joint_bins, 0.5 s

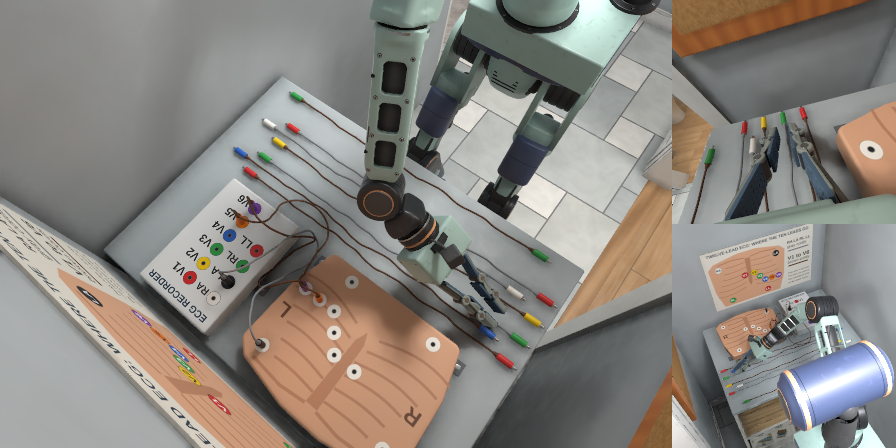R joints 15 57 21 99 57 46 40, 536 236 47, 1 82 -57, 100 -1 0, 17. Torso joints 394. Base. Camera 800 171 828, -28 -28 -92, -61 79 -5

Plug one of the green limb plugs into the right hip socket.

120 132 134 128 136 116 127 32 128 128 128 128
